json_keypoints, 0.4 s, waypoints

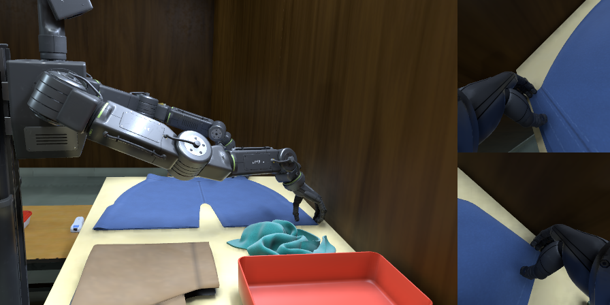R 732 -186 13, 0 0 -100, 98 -19 0, 44, tips 13 11 105, 18 68 105, 4 68 105, -10 69 102, -23 70 92. L 695 261 14, 0 0 -100, -98 19 0, 44, tips 13 -11 104, 18 -68 105, 4 -68 105, -10 -69 102, -23 -70 92. Base. Camera 130 -1120 454, 34 91 -23, 94 -34 4
{"right": {"points": [732.2, -186.5, 133.4, 700.2, -180.4, 13.6, 763.3, -192.5, 13.3], "thumb": [12.7, 11.0, 104.5], "index": [17.6, 67.8, 105.5], "middle": [3.5, 67.8, 105.3], "ring": [-10.2, 69.0, 102.1], "little": [-22.8, 70.3, 91.7]}, "left": {"points": [694.7, 261.4, 134.0, 663.3, 267.4, 13.9, 726.6, 255.4, 14.1], "thumb": [12.7, -10.9, 104.2], "index": [17.5, -67.9, 105.4], "middle": [3.5, -67.8, 105.1], "ring": [-10.2, -69.0, 102.0], "little": [-22.9, -70.1, 91.8]}, "base": [0.0, 0.0, 0.000]}

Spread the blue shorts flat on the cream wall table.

{"right": {"points": [730.8, -186.5, 131.3, 702.7, -181.2, 11.4, 757.8, -191.9, 11.2], "thumb": [12.6, 21.2, 103.5], "index": [17.6, 62.8, 104.5], "middle": [3.5, 64.9, 104.3], "ring": [-10.2, 62.0, 102.1], "little": [-22.8, 64.3, 91.7]}, "left": {"points": [692.9, 261.4, 130.7, 665.7, 266.6, 10.7, 720.5, 256.2, 10.8], "thumb": [12.7, -21.1, 104.1], "index": [17.5, -63.0, 105.4], "middle": [3.5, -65.9, 105.1], "ring": [-10.2, -63.0, 102.0], "little": [-22.9, -64.1, 91.8]}, "base": [0.1, -0.1, 0.000]}
